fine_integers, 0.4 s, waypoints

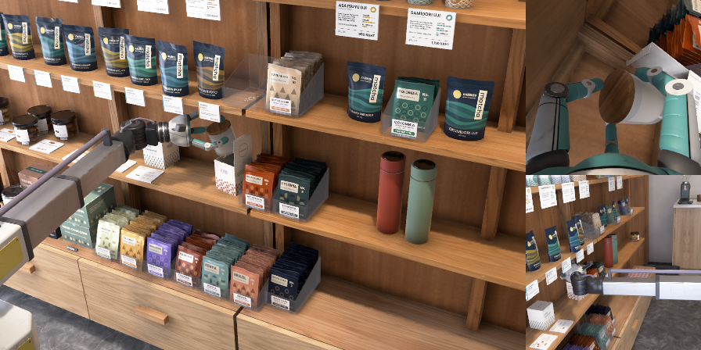R 120 958 185, 81 59 0, 0 0 -100, 58, tips 0 -25 143, 41 18 146, -37 16 145. Camera 1047 -436 955, -43 76 -49, 88 48 -3
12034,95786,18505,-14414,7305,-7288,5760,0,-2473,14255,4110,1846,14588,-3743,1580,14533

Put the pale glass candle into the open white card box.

13446,95199,18593,-13787,8858,-8856,4319,0,-2490,14245,2153,1241,14167,-1870,1063,14080
